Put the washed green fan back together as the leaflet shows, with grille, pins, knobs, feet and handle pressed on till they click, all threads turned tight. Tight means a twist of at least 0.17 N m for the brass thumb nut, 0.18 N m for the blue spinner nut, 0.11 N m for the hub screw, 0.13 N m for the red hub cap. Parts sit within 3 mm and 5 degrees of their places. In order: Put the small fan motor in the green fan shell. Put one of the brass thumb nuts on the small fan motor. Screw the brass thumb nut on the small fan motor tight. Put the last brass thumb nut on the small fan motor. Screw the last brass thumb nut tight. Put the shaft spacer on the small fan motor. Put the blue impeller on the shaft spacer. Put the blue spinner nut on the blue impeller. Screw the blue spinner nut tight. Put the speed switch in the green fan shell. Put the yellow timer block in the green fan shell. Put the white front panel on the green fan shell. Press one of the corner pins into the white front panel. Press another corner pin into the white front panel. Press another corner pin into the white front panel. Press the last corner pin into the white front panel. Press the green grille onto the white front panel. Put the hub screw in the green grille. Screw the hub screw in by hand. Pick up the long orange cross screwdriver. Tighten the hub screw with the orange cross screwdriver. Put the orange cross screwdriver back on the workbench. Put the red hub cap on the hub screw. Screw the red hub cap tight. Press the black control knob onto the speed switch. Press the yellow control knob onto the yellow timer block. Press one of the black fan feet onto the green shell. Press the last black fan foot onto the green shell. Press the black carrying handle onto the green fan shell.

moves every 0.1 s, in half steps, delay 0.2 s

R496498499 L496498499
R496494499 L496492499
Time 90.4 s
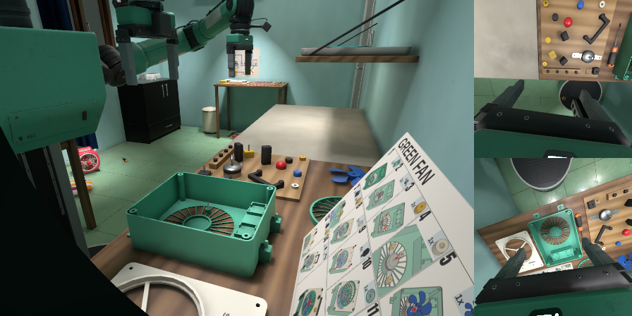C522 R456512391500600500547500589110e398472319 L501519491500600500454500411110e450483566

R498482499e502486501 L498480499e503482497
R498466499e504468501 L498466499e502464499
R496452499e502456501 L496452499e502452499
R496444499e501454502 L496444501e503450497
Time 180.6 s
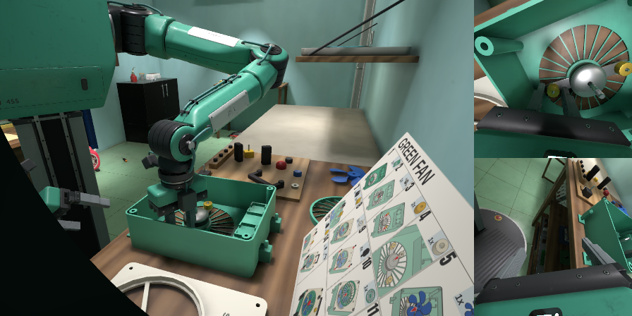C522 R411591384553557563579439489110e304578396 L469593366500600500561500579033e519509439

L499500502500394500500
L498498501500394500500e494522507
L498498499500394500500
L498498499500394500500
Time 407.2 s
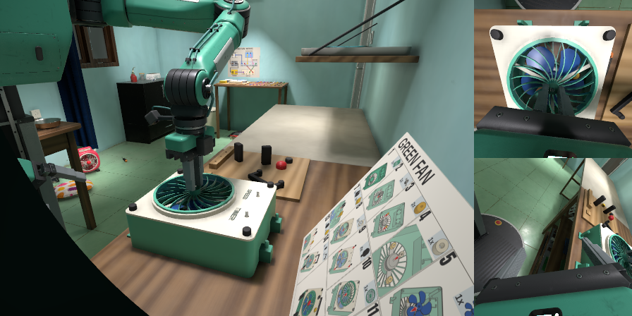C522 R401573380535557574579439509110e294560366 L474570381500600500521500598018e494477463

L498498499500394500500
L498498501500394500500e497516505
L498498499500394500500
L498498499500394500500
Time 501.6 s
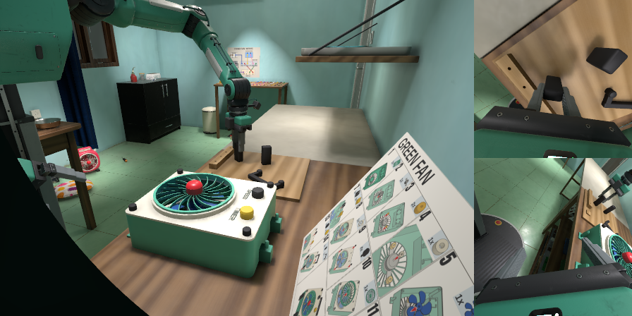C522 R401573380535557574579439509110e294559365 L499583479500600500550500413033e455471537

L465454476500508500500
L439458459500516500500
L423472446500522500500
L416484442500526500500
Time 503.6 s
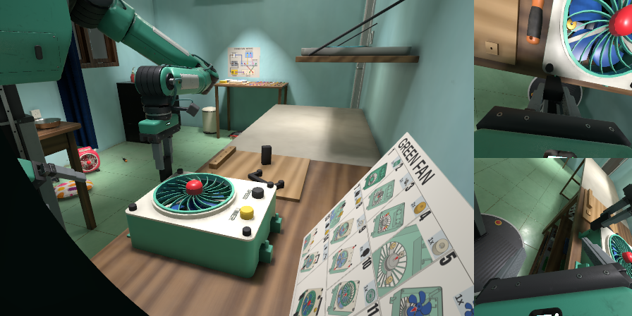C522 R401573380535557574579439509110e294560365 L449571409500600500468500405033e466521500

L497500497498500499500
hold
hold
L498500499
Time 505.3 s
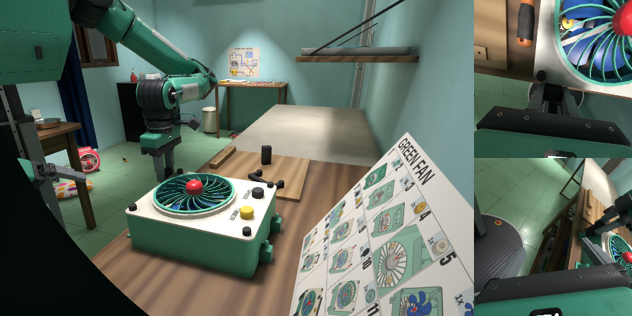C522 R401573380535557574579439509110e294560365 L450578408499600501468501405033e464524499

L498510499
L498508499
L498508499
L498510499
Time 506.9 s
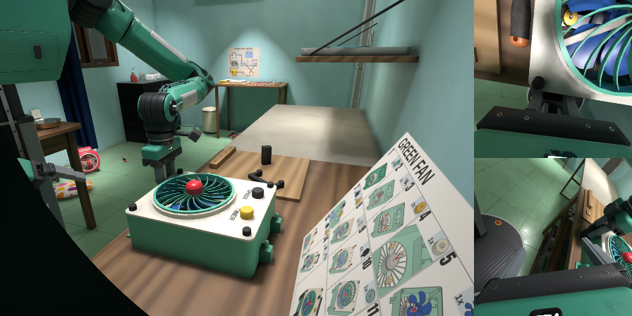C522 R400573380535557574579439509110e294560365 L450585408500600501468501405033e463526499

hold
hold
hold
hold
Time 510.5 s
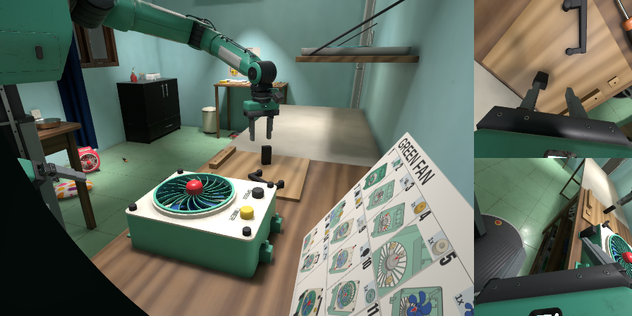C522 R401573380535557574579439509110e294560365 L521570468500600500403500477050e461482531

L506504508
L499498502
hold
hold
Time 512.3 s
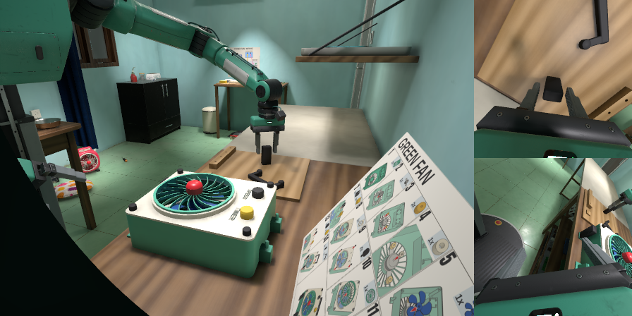C522 R401573380535557574579439509110e294560365 L524583471500600500401500483034e463489528

hold
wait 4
L486482496500498500500
L473466491500496500500
L447456480500488500500
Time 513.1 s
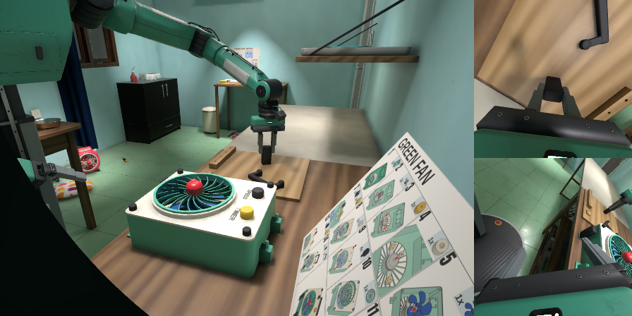C522 R401573380535557574579439509110e294560365 L524583471500600500401500483033e462488528

L424452467500480500500
L411450462500478500500
L407452461500476500500
L405454460499476502500
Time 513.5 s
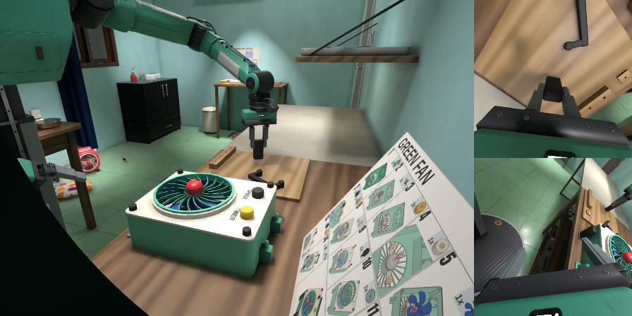C522 R401573380535557574579439509110e294560365 L512574466500600500404500473033e460480533

L406454458499476502500
L409456453500476500500
L412462443500474500500
L420472429499474502500
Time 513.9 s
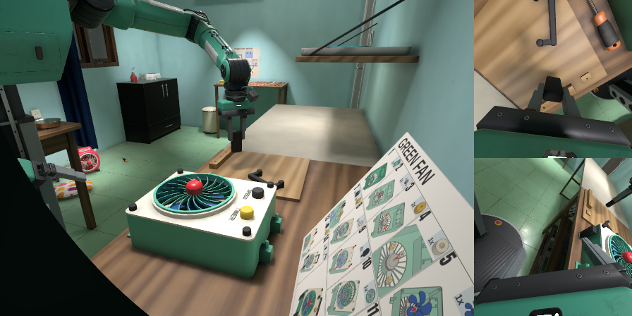C522 R401573380535557574579439509110e294560365 L493565457500600501410501456033e458474535

L429482417499476502500
L437490411500476500500
L440492407500476500500
L442492406500476500500e533592424
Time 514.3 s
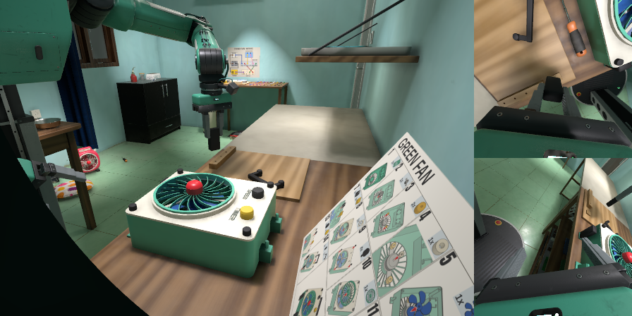C522 R401573380535557574579439509110e294560365 L477560441500600501420500441033e462487529

L442494406500476500500
L440494405500476500500
L440496405500476500500
L442494406500476500500
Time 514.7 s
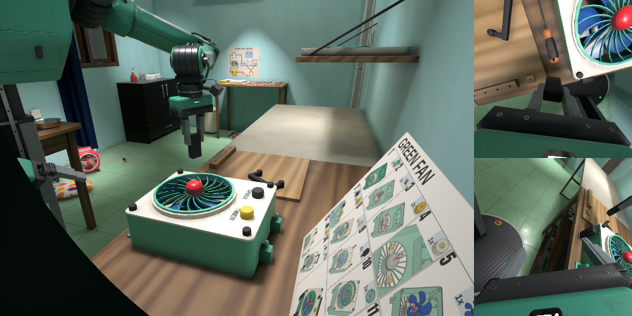C522 R401573380535557574579439509110e294559365 L465559421500600501432500427033e468507511

L440494405499476502500e514570386
L440494405498476499500e523540382
L441494404498476499500e534510379
L442494406500476500500e539488378
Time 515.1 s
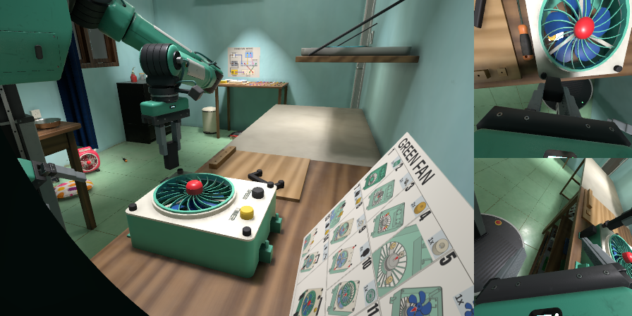C522 R401573380535557574579439509110e294560366 L453558401499600501446500416033e472522486

L444502408499476502500e529484382
L452530423499480502500e506504408
L462558442499484502500e483528440
L477566469498490499500
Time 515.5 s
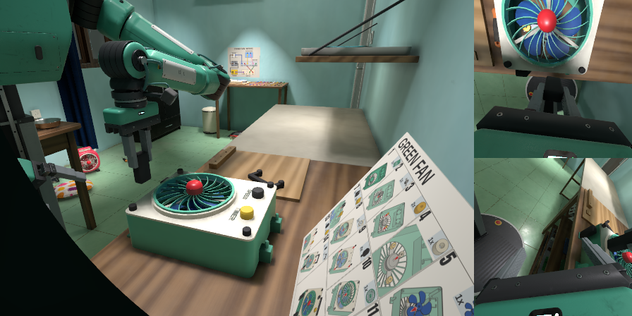C522 R401573380535557575579439509110e294560365 L440560379500600501463501407033e478521462

L490558489
L498536501
L499514502
L499502502
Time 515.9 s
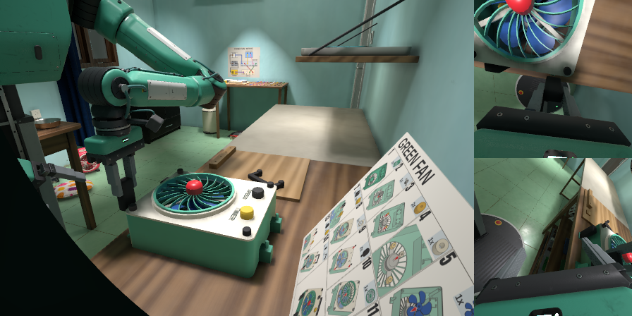C522 R401573380535557574579439509110e294560366 L437571375500600501467500406033e474526459

hold
hold
hold
L502500501
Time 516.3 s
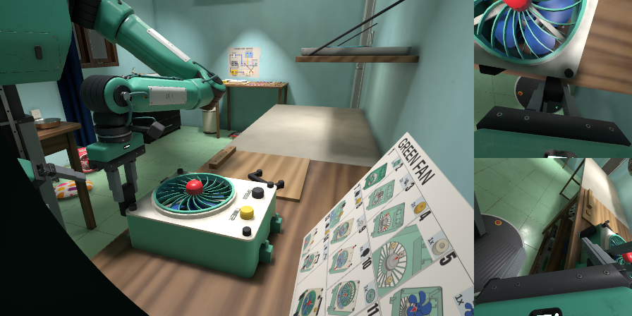C522 R401573380535557574579439509110e294560366 L437572375500600500467500406033e474526460

L504502499502498501500
L507504498
L507506498501498498500
L504506499
L500508500
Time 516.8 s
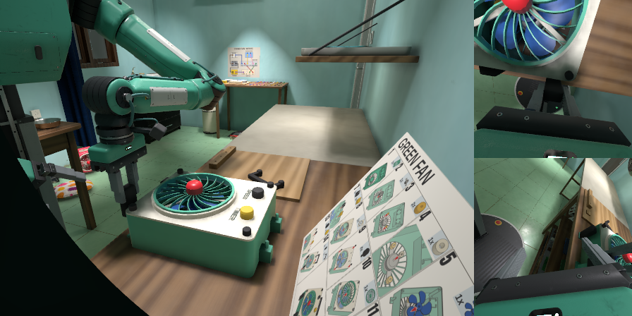C522 R401573380535557574579439509110e294560366 L439573375500600501468501405033e474526459

L498510501
L498510501
L500510500
L500510500
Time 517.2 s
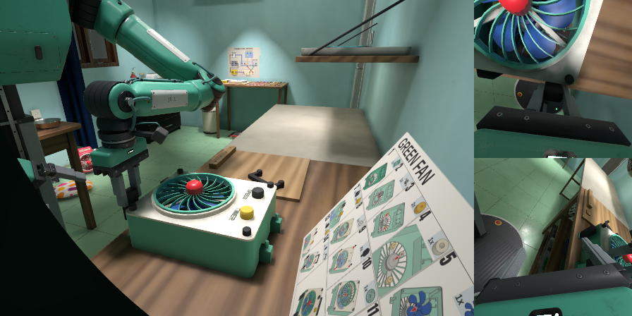C522 R401573380535557574579439509110e294560366 L439576375500600501468501405033e473527460

L498510501
L498510501
L500510500
L500510500
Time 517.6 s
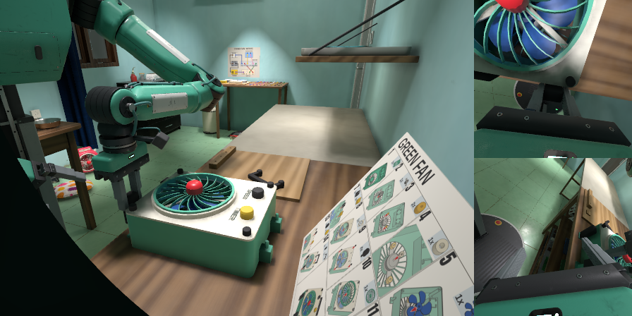C522 R401573380535557574579439509110e294560366 L439578375500600501468501405033e473528460

L498510499
L498510499
L499510502
L499510502
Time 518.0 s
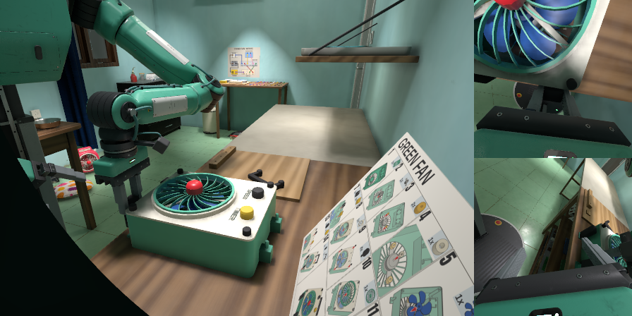C522 R401573380535557574579439509110e294560366 L439581375500600501468501405033e472528460

L499510502
L498510499
L498510499
L498510499
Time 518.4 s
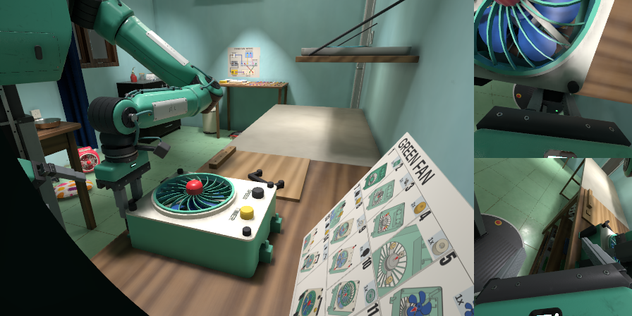C522 R401573380535557574579439509110e294560366 L439583375500600501468501405033e471529461

L499510502
L499510502
L499514502
L499518502
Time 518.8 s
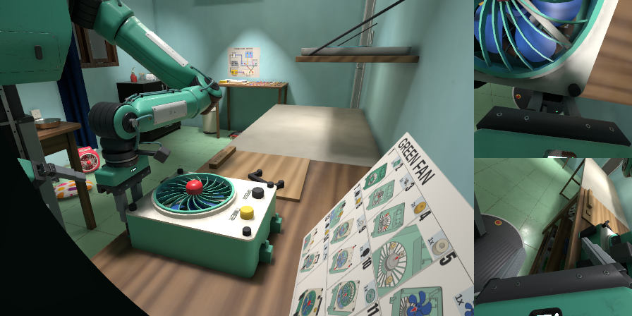C522 R401573380535557574579439509110e294560366 L439585375500600501468501405033e471530461

L499522502
L500522500
L500500500
hold
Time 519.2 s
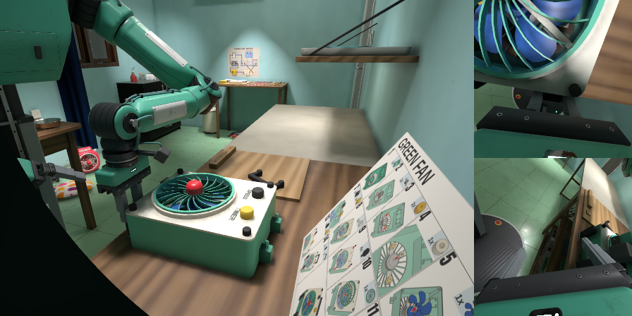C522 R400573380535557574579439509110e294560365 L439585375500600501468501405033e471530461

hold
hold
hold
hold
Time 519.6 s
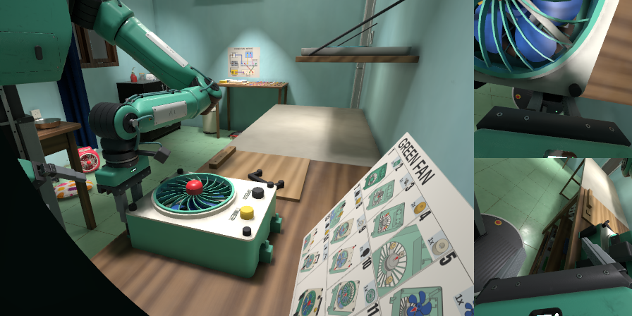C522 R401573380535557574579439509110e294560365 L439585375500600501468501405033e471530461

L498498499500500500500
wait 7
L498498499500500500510
hold
hold
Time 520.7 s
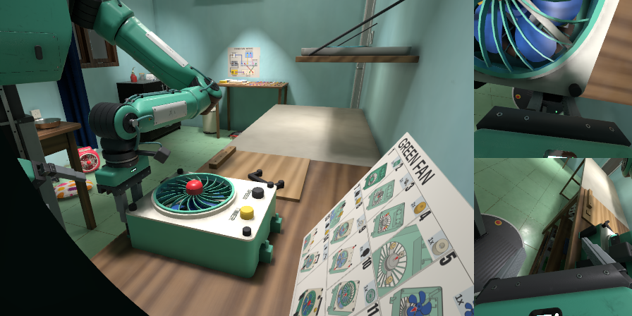C522 R401573380535557574579439509110e294560365 L439585375500600501468501405033e471530461

hold
hold
L499486502
L499466502
L503440503
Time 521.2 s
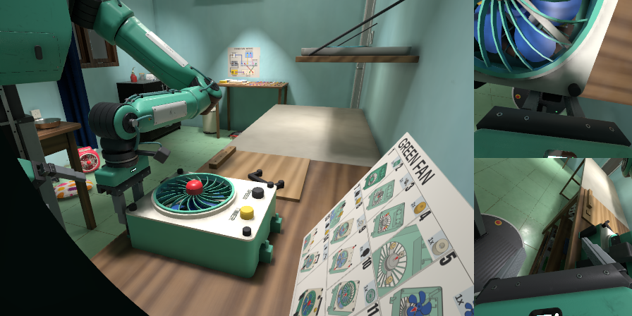C522 R401573380535557574579439509110e294560366 L439585375500600501468501405043e471530461

L508420508502500501488
L527424522502502501500
L551444541500508500500
L570470554500514500500
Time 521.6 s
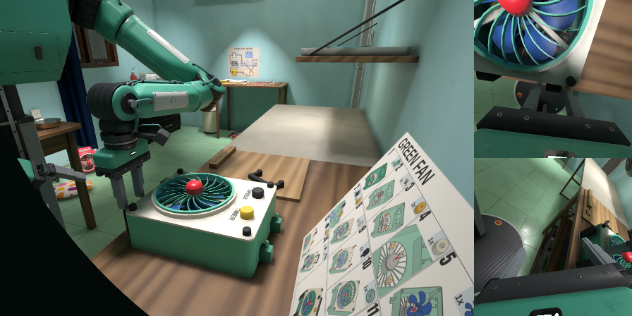C522 R401573380535557575579439509110e294560366 L441571376500600501468501405031e475525462

L579490560500518500500e522450580
L583502561500518500500e516450581
L583506561500520500500e508454579
L581504561500520500500e502456571
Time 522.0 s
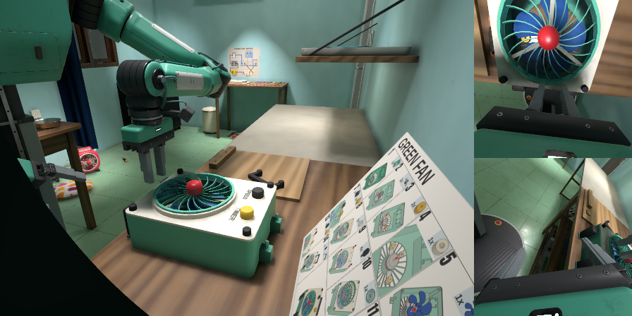C522 R401573380535557574579439509110e294560366 L456566387500600501458501409031e479515479

L581504561500520500500
L583504561501520498500
L581504561501518498500
L582504559500518500500
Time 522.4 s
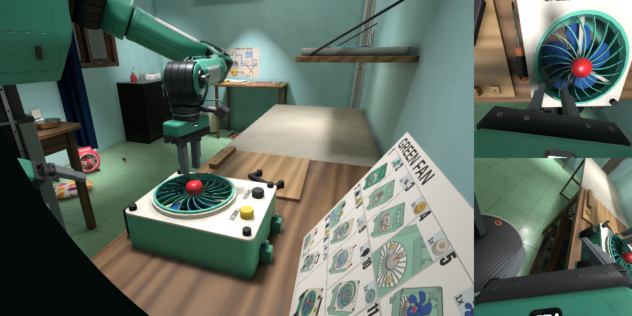C522 R401573380535557574579439509110e294560366 L474568400500600501445500416031e479506494

L582504559500520500500
L582502559501520498500
L581502561501520498500
L581504561500520500500
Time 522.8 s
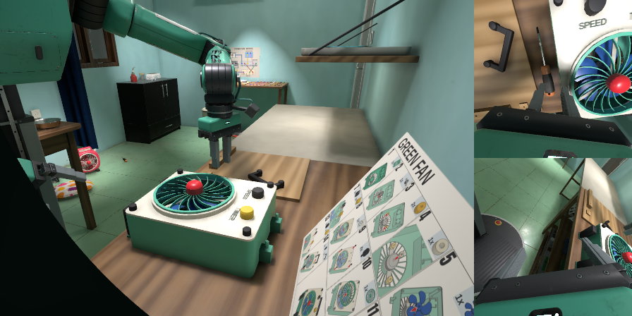C522 R401573380535557574579439509110e294560366 L492569413500600501434500425031e477499504

L580508558500520500500e496474524
L571526552500518500500
L559548545501514498500
L536558526501508498500
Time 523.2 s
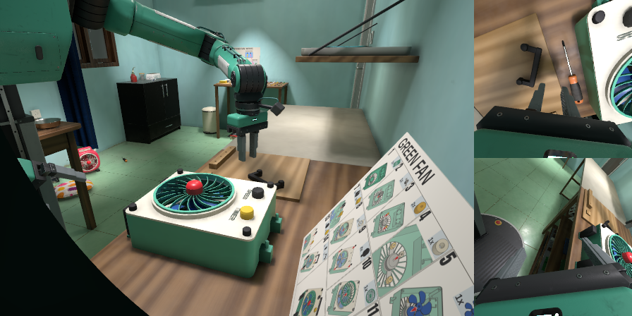C522 R401573380535557574579439509110e294560365 L512572428499600501422500437031e476494509

L514554510
L499534502
L496514499
hold
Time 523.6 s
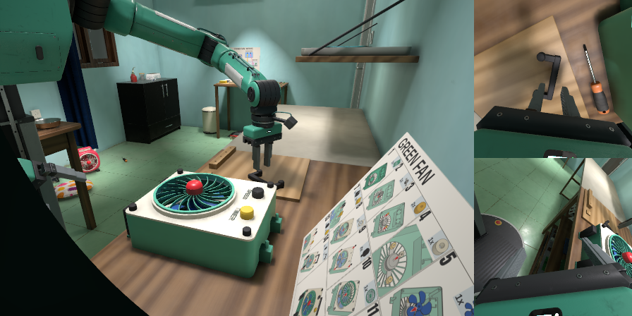C522 R401573380535557574579439509110e294560365 L517583431500600501420500440031e475497508

hold
hold
L498508501
L498522501498502499500
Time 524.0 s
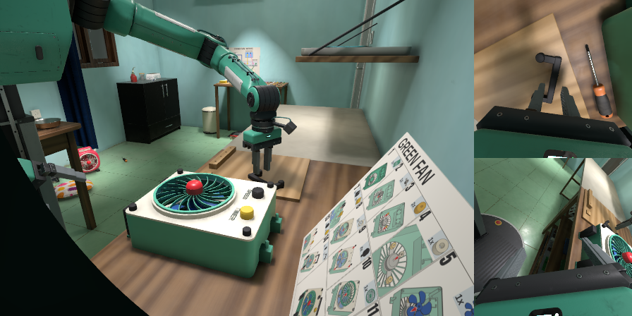C522 R401573380535557574579439509110e294560365 L517584431500600501420500440031e475498508

L498534499
L498540499
L496534499
L496524499
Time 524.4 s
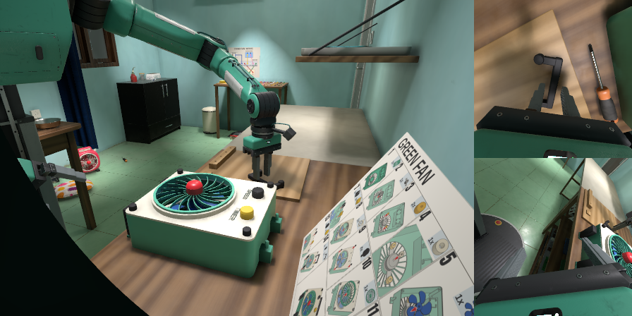C522 R401573380535557574579439509110e294560365 L517591431500600500420500440031e475501506

hold
L498502499
hold
L498498499500500500469
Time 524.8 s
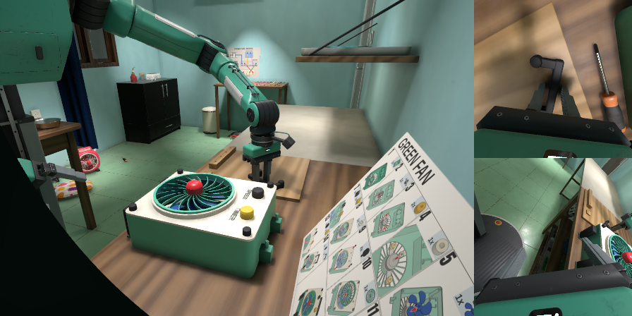C522 R401573380535557574579439509110e294560365 L517594431500600500420500440031e475502505

hold
hold
hold
hold
hold
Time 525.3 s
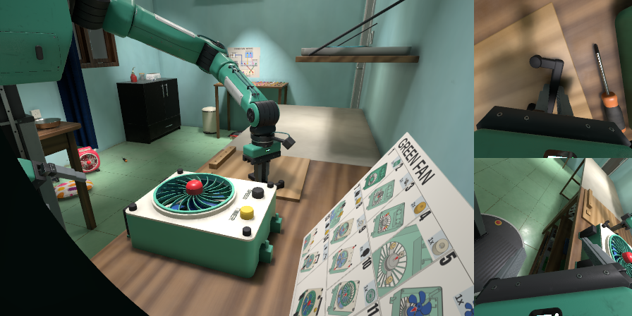C522 R401573380535557574579439509110e294560365 L517594431500600500420500440015e475502505

L498476499
L498452499
L499422498
L498406491500498500500
L502410469500484500500e515474491
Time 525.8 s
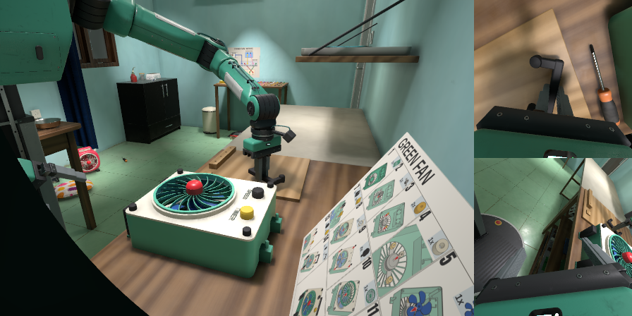C522 R401573380535557574579439509110e294560365 L517583431500600500420500440015e475499508

L505426441500466500500
L508454422500444500500
L511476412499426502500
L512488410499418502500
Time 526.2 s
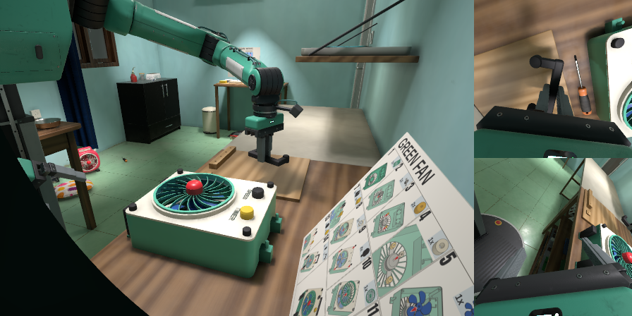C522 R401573380535557574579439509110e294559365 L518570420501600500436500423015e479497502

L512490410500416500500
L512490410501414498500e521524414
L512490410500414500500
L513488410500416500500
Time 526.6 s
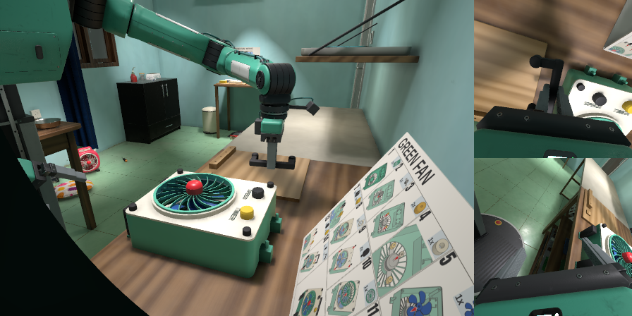C522 R401573380535557574579439509110e294560366 L521569401500600500493500400015e483503485

L511488412500416500500
L512488410500416500500
L511492412500416500500
L511500412501414498500e497508404
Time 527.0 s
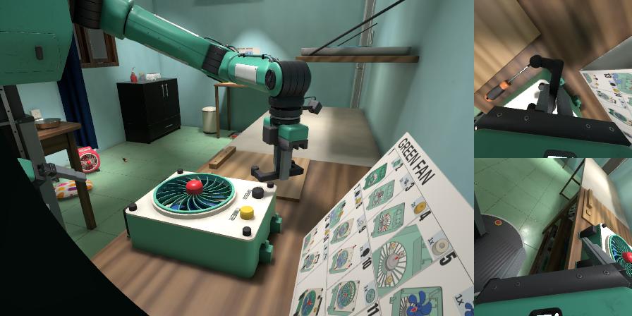C522 R401573380535557574579439509110e294560366 L525567382499600500553501415015e485508465

L510512416501418498500
L507544436499436498500
L503572459499456498500
L500576484498476499500
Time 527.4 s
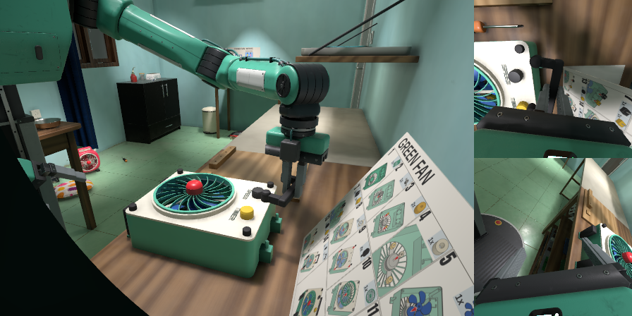C522 R401573380535557574579439509110e293560366 L527571365499600500591501458015e483510446

L499562496
L499536502
L499514502501502498500
L499502502
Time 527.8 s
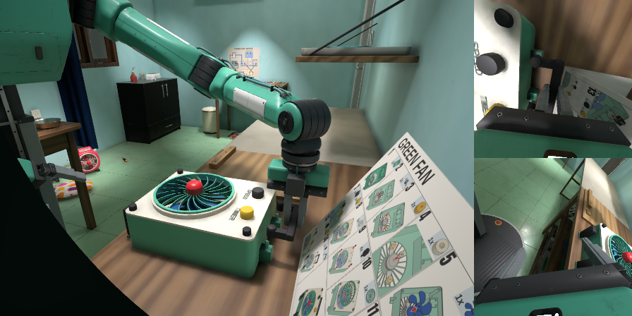C522 R401573380535557574579439509110e293560366 L528584362499600499595501467015e479515441

hold
hold
hold
L495498503
L491500504502500501500
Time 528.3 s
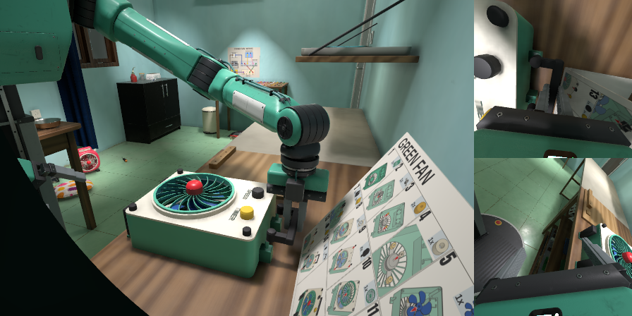C522 R401573380535557574579439509110e293560366 L528585362500600500594500467015e479516441

L489502503504500499500
L489502501504502499500
L492506500
L496508501
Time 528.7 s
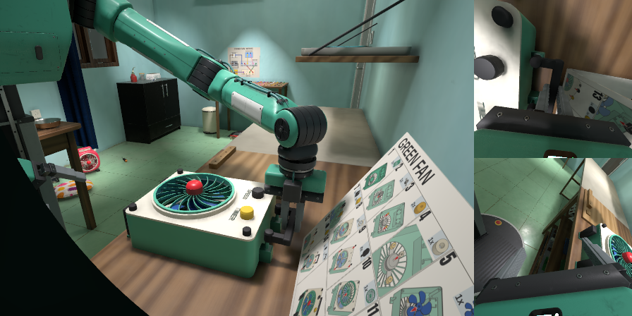C522 R401573380535557574579439509110e293560366 L526586363500600502594501466015e479516441

L498510501
L500510500
L498508499
L498508499
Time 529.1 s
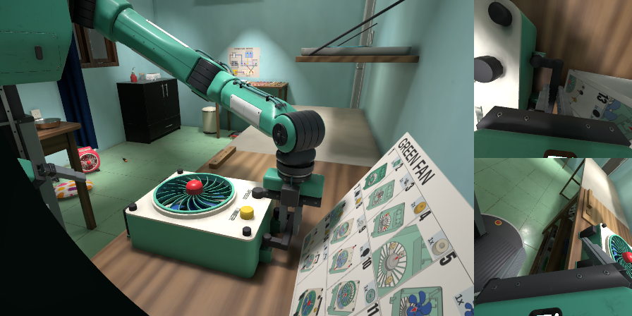C522 R401573380535557574579439509110e293560366 L526588363500600502594501466015e478517440

L498510499
L498510499
L498514501
L499518502
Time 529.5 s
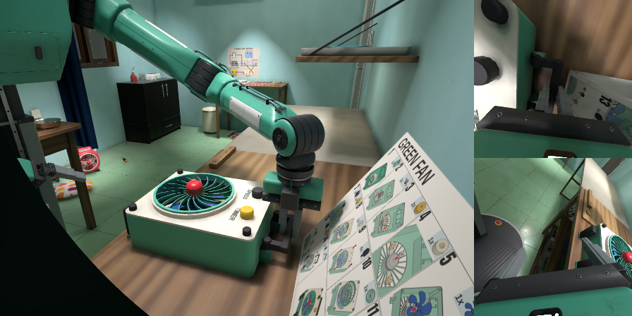C522 R400573380535557574579439509110e293560366 L526589363500600502594501466015e478517439

L499522502
L499524502e498502493
hold
hold
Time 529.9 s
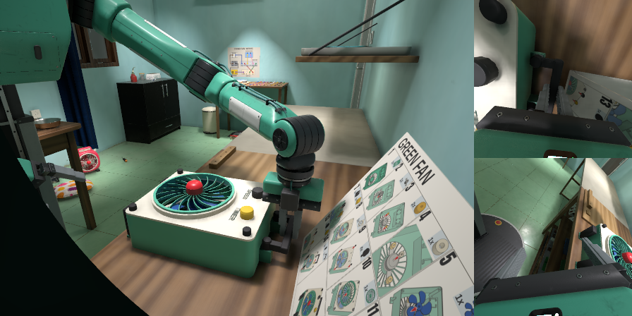C522 R400573380535557574579439509110e294560365 L526590363500600502594501466015e478517439

L500502500
hold
hold
hold
